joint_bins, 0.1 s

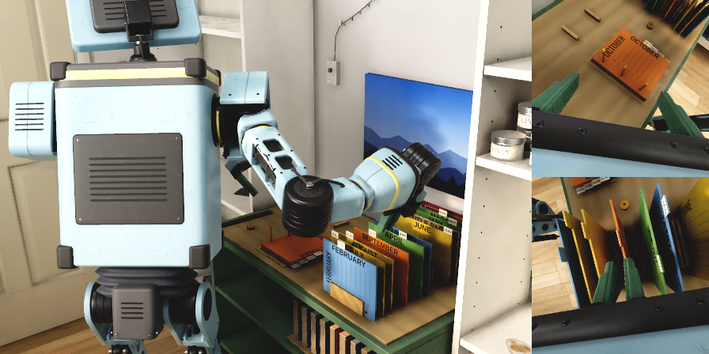R joints -54 19 83 113 -80 95 99, 3 -575 203, 34 30 -89, 59 -81 -4, 12. L joints 82 -6 -85 74 -85 54 -44, 356 -246 177, -30 -65 -70, -91 41 1, 110. Torso joints 477. Base. Camera -1315 -407 817, 94 8 -34, 8 -100 -4

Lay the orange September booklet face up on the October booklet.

128 128 128 129 126 127 128 28 128 128 128 128 128 128 128 255 128 128 128 128
